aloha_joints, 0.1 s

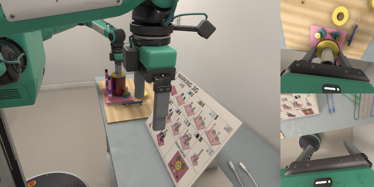R joints 11 112 2 104 115 -97 14, 424 -549 384, 0 0 -100, 0 -100 0, 110. L joints 102 52 -108 118 93 -79 64, 504 232 160, 0 0 -100, -1 -100 0, 78. Torso joints 647. Base. Camera 313 -871 579, 26 86 -44, 96 -28 2
[1.788, 0.906, -1.885, 2.061, 1.619, -1.380, 1.122, 0.71, 0.187, 1.962, 0.038, 1.819, 2.005, -1.691, 0.246, 1.00, 0.647, 0.000, 0.000, 0.000]

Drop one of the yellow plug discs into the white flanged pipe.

[1.788, 0.905, -1.884, 2.060, 1.620, -1.381, 1.122, 0.63, 0.187, 1.962, 0.038, 1.819, 2.005, -1.691, 0.246, 1.00, 0.647, 0.000, 0.000, 0.000]
